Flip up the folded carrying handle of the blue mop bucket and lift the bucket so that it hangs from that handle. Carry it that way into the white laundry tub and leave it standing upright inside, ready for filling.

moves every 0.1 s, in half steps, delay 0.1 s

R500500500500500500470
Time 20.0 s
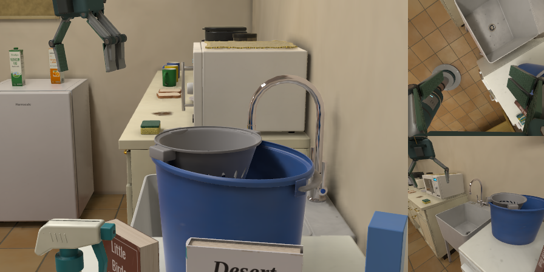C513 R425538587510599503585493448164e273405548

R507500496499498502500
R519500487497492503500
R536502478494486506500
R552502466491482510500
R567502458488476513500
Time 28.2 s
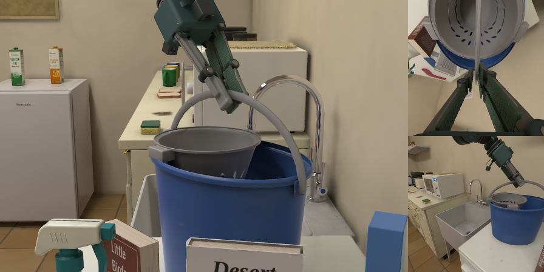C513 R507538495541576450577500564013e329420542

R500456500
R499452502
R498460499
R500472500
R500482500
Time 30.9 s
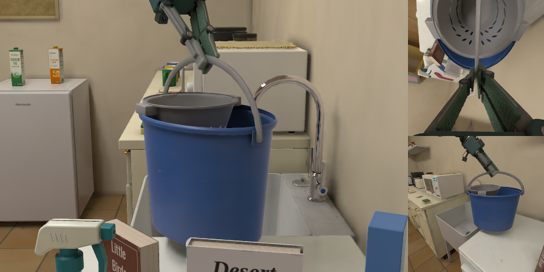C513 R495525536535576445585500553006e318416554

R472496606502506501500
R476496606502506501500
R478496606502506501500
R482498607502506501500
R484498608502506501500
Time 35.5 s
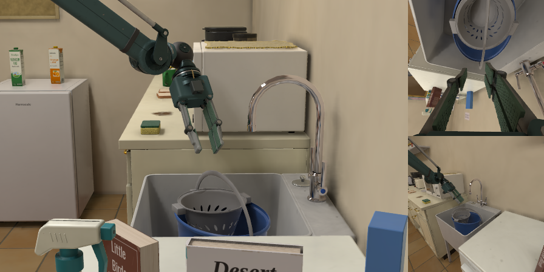C513 R494592630527577442591500543050e357453603

R443454501
R460470500
R477482501
R491492501
hold
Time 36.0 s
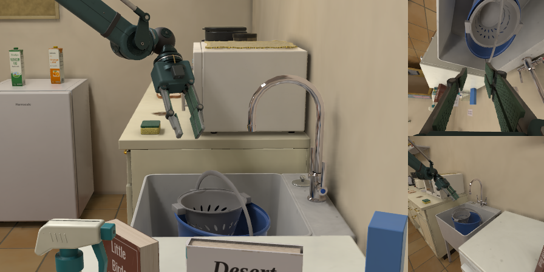C513 R484584630527577442590500543050e349445601

R500502500
hold
hold
hold
hold
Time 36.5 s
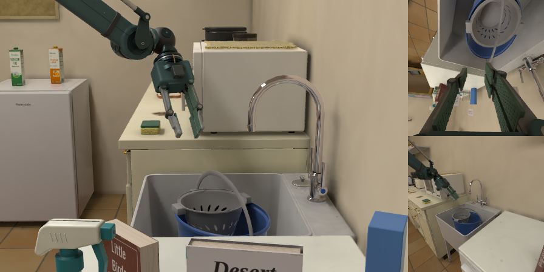C513 R484584630527577442591500542050e350445601

hold
hold
hold
hold
hold
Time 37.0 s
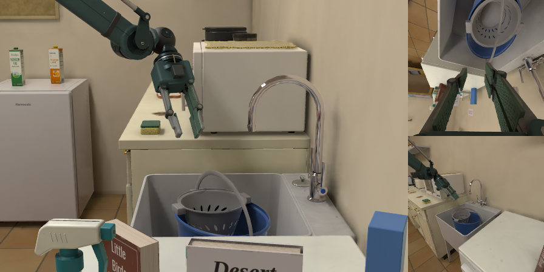C513 R484584630527577442591500542050e350445601

done
